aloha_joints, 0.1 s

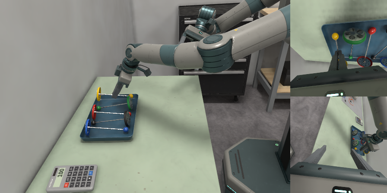R joints 50 17 -59 122 -136 79 -23, 542 117 161, 34 63 -70, 87 9 49, 105. L joints 73 31 -84 65 -116 53 -129, 868 253 53, 50 -10 -86, -15 97 -20, 4. Torso joints 777. Camera 508 1147 609, 20 -83 -52, -98 -19 -7
[1.278, 0.544, -1.460, 1.126, -2.029, 0.931, -2.258, 0.03, 0.865, 0.296, -1.031, 2.125, -2.371, 1.382, -0.401, 0.82, 0.777]

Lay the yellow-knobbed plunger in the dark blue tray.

[1.247, 0.540, -1.466, 1.105, -2.047, 0.889, -2.264, 0.00, 0.865, 0.297, -1.031, 2.125, -2.371, 1.381, -0.402, 0.82, 0.777]
